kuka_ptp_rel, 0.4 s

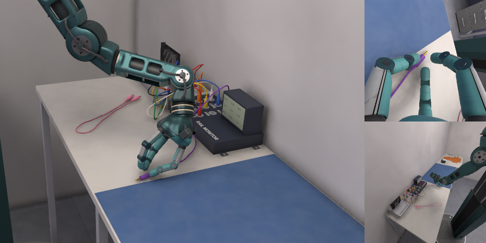R joints 57 27 53 -41 -73 -167, 165 -393 32, -69 17 -71, -14 93 35, 22, tips 0 -19 152, 17 10 153, -16 9 153. Torso joints 779. Base. Camera -589 -1072 677, 71 54 -45, 63 -77 6

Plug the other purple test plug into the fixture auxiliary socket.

PTP_REL {A1 0.24, A2 0.57, A3 -3.78, A4 -0.70, A5 2.58, A6 2.04}
